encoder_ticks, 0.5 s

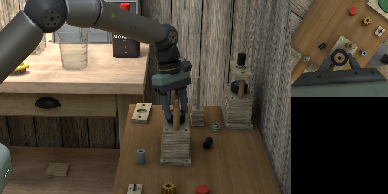R joints -23 42 9 73 -23 64 -89, 621 261 136, 16 -19 -97, -78 -63 0, 55. Torso joints 466. Camera 578 -954 748, -4 91 -42, 100 4 -1
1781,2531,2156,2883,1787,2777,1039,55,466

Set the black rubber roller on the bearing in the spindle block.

1782,2531,2156,2882,1788,2777,1039,68,466
